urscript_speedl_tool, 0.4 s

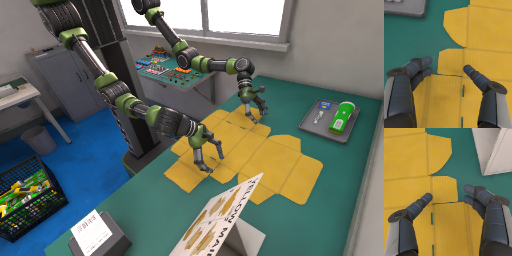R 19 538 446, 42 82 -39, -67 0 -74, 60, tips 0 -39 145, 12 38 146, -12 38 146. L 248 537 696, 42 82 -38, -67 0 -74, 59, tips 0 39 146, 12 -37 146, -12 -37 146. Base. Camera 602, -8 63 77, 99 12 0

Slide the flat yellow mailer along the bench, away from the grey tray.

speedl(in_tool([-0.033, -0.001, 0.062, 0.00, 0.00, 0.00]), a=5) # right
rq_move(134) # right
set_thumb([0.000, 0.000, 0.000]) # right
set_index([0.000, 0.000, 0.000]) # right
set_middle([0.000, 0.000, 0.000]) # right
speedl(in_tool([-0.034, 0.001, 0.062, 0.00, 0.00, 0.00]), a=5) # left
rq_move(134) # left
set_thumb([0.000, 0.000, 0.000]) # left
set_index([0.000, 0.000, 0.000]) # left
set_middle([0.000, 0.000, 0.000]) # left
set_base([0.000, 0.000, 0.000])
